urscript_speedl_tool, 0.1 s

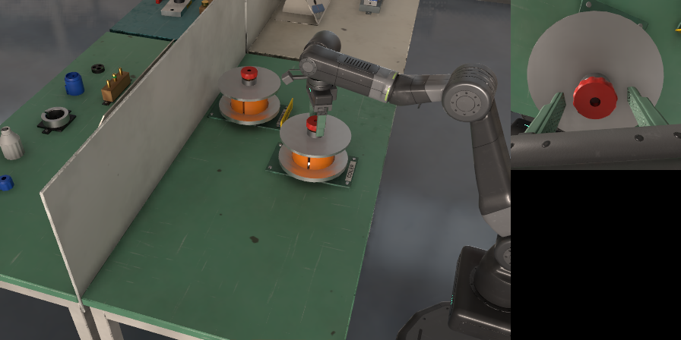R 166 878 1214, 0 100 0, -13 0 99, 80. Base. Camera 1033, 0 66 76, 100 0 0

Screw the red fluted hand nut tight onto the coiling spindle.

speedl(in_tool([0.000, 0.000, 0.000, 0.00, 0.00, 0.00]), a=5)
rq_move(69)
set_base([0.000, 0.000, 0.00])
